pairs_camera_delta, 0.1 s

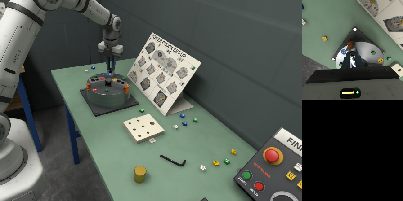R -206 -169 1024, -12 81 58, 96 24 -14, 13. Base. Camera 1474, 12 -81 -58

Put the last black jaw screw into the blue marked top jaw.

position x=+0 y=-1 z=+1 rotation rx=-3.2 ry=+24.2 rz=+17.6 grip=-13 | base forward=+0 left=+0 turn_left=+0.0
